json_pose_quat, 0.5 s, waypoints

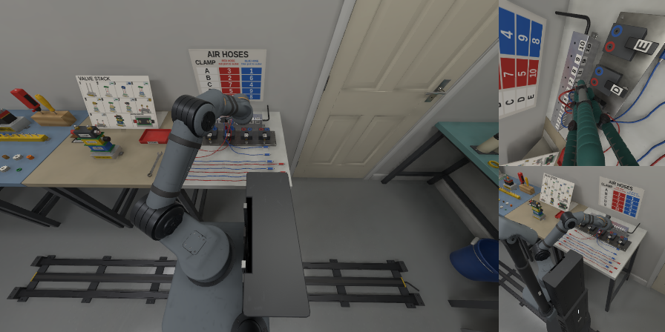R -20 -673 983, 0 -71 -71, -87 35 -34, 15. Base. Head -89 52. Camera -59 94 1547, 1 -62 -79, -100 -1 0
{"arm": {"position": [-0.020, -0.673, 0.983], "rotation": [0.196, 0.467, -0.797, 0.329], "gripper": 0.015}, "base": [0.000, 0.000, 0.000], "head": [-1.560, 0.908]}

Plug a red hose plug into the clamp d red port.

{"arm": {"position": [-0.017, -0.681, 0.943], "rotation": [0.201, 0.461, -0.798, 0.333], "gripper": 0.000}, "head": [-1.559, 0.908]}
